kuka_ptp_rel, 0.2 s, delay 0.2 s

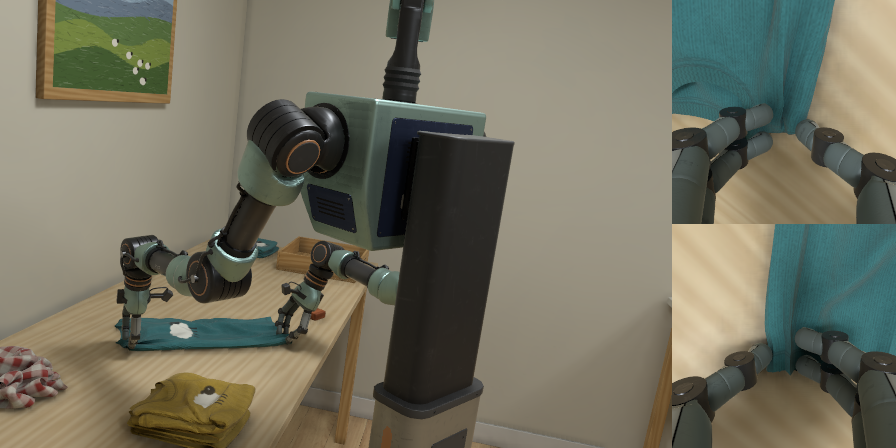R joints -3 -3 98 14 -82 7, 456 -152 31, 22 29 -93, 97 -17 17, 17, tips 0 -18 146, 12 16 147, -12 16 147. L joints 26 -2 63 2 -76 -19, 604 205 32, 22 -7 -97, -92 33 -23, 16, tips 0 17 145, 12 -16 147, -12 -16 146. Torso joints 824. Base. Camera -707 887 646, 69 -70 -19, -69 -72 12

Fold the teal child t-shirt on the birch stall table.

R: PTP_REL {A1 -0.13, A2 -0.18, A3 1.03, A4 -0.19, A5 -0.89, A6 0.18}
R: GRIP(28.5)
R: SET_thumb({thumb_x 0.0, thumb_y -2.7, thumb_z 0.1})
R: SET_index({index_x 0.0, index_y 1.5, index_z 0.1})
R: SET_middle({middle_x 0.0, middle_y 2.4, middle_z 0.0})
L: PTP_REL {A1 -0.44, A2 0.05, A3 1.66, A4 0.04, A5 -1.22, A6 0.02}
L: GRIP(28.0)
L: SET_thumb({thumb_x 0.0, thumb_y 1.6, thumb_z 0.2})
L: SET_index({index_x 0.0, index_y -2.0, index_z -0.2})
L: SET_middle({middle_x 0.0, middle_y -2.8, middle_z -0.8})
